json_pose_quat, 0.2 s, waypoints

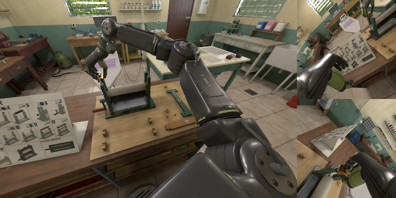R 610 -84 272, 15 -4 -99, 28 96 1, 22, tips 15 29 124, 21 66 125, 4 67 124, -13 62 122, -28 64 109. L 353 331 342, 0 0 -100, -97 26 0, 44, tips 15 -18 124, 21 -76 126, 4 -77 125, -13 -77 122, -28 -79 109. Base. Head -33 42. Camera 93 -44 528, 62 -40 -67, -54 -84 0
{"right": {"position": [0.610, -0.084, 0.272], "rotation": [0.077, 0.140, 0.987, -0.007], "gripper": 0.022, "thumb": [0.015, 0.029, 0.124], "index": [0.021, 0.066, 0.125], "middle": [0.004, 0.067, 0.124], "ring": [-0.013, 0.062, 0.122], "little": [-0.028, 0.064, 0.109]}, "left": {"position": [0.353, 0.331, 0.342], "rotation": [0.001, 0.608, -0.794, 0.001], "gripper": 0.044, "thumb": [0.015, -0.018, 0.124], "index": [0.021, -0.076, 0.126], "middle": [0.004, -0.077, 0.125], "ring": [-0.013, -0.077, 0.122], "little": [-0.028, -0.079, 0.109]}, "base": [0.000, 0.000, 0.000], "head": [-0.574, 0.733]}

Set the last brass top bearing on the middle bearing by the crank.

{"right": {"position": [0.609, -0.084, 0.262], "rotation": [0.075, 0.140, 0.987, -0.011], "gripper": 0.007, "thumb": [0.017, 0.050, 0.117], "index": [0.021, 0.053, 0.121], "middle": [0.005, 0.060, 0.122], "ring": [-0.013, 0.063, 0.122], "little": [-0.028, 0.065, 0.109]}, "left": {"position": [0.353, 0.330, 0.342]}}
